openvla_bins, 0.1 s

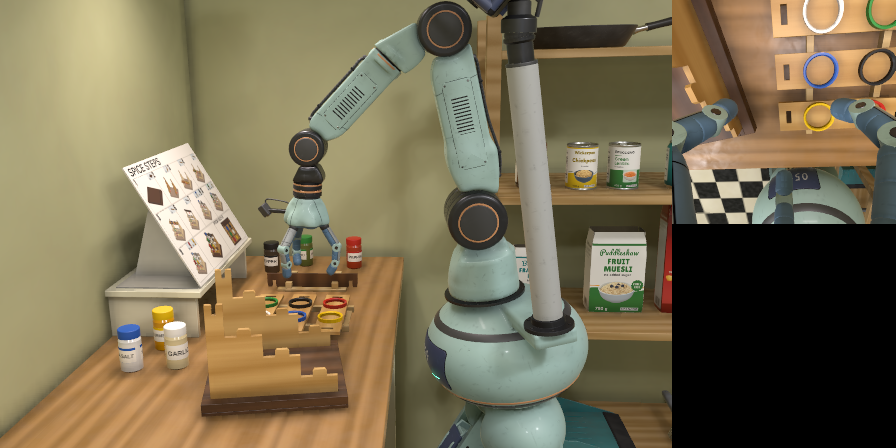R -65 89 1496, -4 97 23, 64 -15 75, 91, tips 0 -54 147, 47 27 147, -46 27 146. Base. Camera 1445, -3 -97 -23

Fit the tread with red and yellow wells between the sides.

134 133 138 126 150 131 165 128 128 128 128 128 128 128 128 128 128 128 128
